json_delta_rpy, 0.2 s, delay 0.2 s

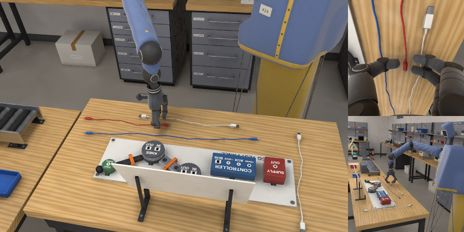R 742 -203 28, -3 4 -100, -86 -51 1, 26, tips 0 -25 158, 15 23 160, -15 23 160. Base. Camera 1448 573 1028, -53 -51 -68, -66 75 -5

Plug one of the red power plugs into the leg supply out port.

{"arm": {"position": {"x": -1.4, "y": 2.8, "z": -4.0}, "rotation": {"roll": 0.0, "pitch": 0.1, "yaw": 0.5}}}
